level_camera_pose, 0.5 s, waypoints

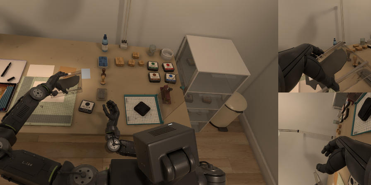R -25 819 560, -62 -50 61, 59 23 78, 30, tips 12 18 104, 18 60 106, 3 61 105, -11 61 102, -23 63 92. L -253 838 683, 56 72 42, 17 39 -90, 81, tips 13 10 103, 18 -90 104, 3 -90 105, -11 -89 102, -24 -83 89. Camera 979, 13 77 62, 99 -16 0
R494705390438450561559523578030t500500500i500500500m500500500r500500500l500500500 L437710421556572542517539410081t500500500i500500500m500500500r500500500l500500500

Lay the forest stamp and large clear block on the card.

R494704390437450560557523579030 L418722427531593518507517402073t500465503i499519504m501512501r500507502
